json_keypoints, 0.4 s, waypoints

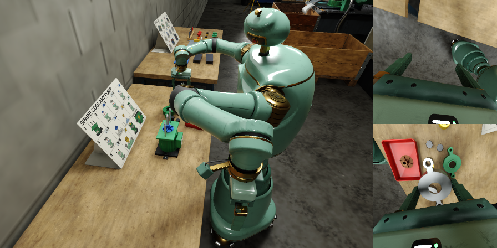R 439 -264 189, 0 -1 -100, 100 -6 1, 78. L 205 580 360, 0 0 -100, 0 -100 0, 110. Base. Camera 299 899 853, 7 -78 -63, -99 -10 2
{"right": {"points": [438.0, -263.1, 309.4, 389.9, -261.1, 189.2, 487.3, -266.8, 189.7]}, "left": {"points": [205.2, 579.7, 480.2, 205.1, 514.5, 360.3, 205.1, 644.5, 360.1]}, "base": [0.0, 0.0, 0.000]}

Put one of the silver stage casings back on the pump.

{"right": {"points": [449.6, -128.7, 371.2, 406.5, -126.5, 251.0, 493.9, -131.4, 251.5]}, "left": {"points": [205.1, 580.0, 480.1, 205.0, 514.7, 360.3, 205.0, 644.7, 359.9]}, "base": [0.0, 0.2, 0.000]}
